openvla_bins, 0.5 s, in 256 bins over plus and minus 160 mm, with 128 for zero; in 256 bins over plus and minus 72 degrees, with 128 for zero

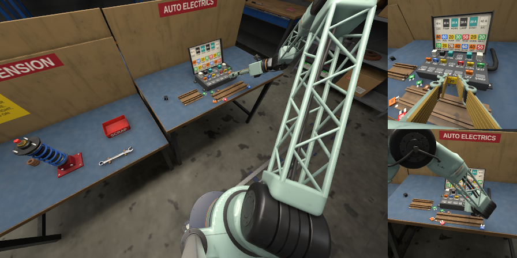R 326 -449 1069, -65 -7 76, 70 -45 56, 28. Base. Camera 1585, 0 -57 -82

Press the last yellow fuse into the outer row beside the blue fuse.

52 140 123 161 119 151 26 128 128 128
